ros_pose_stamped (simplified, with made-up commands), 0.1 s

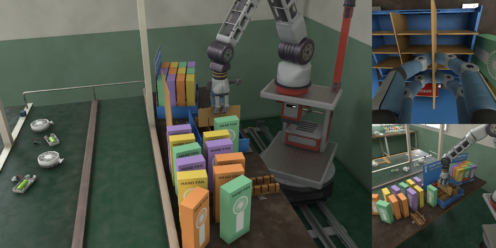R 750 -178 160, -5 -4 -100, 76 65 -6, 0, tips 18 -6 146, 18 7 146, -18 7 146, -18 -7 146. Base. Camera 1988 414 834, -75 -46 -47, -50 86 -4
pose: {position: {x: 0.7501, y: -0.1779, z: 0.1603}, orientation: {x: -0.419, y: -0.908, z: 0.028, w: 0.013}}
gripper: {position: 0.0000}
thumb: {thumb_x: 0.0184, thumb_y: -0.0062, thumb_z: 0.1463}
index: {index_x: 0.0184, index_y: 0.0072, index_z: 0.1461}
middle: {middle_x: -0.0184, middle_y: 0.0067, middle_z: 0.1460}
ring: {ring_x: -0.0184, ring_y: -0.0068, ring_z: 0.1459}
base: {forward: 0.0000, left: 0.0000, turn_left: 0.000}

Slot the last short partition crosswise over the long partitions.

pose: {position: {x: 0.7501, y: -0.1779, z: 0.1423}, orientation: {x: -0.419, y: -0.908, z: 0.028, w: 0.013}}
thumb: {thumb_x: 0.0184, thumb_y: 0.0073, thumb_z: 0.1397}
index: {index_x: 0.0184, index_y: -0.0116, index_z: 0.1361}
middle: {middle_x: -0.0184, middle_y: -0.0116, middle_z: 0.1362}
ring: {ring_x: -0.0184, ring_y: 0.0102, ring_z: 0.1379}
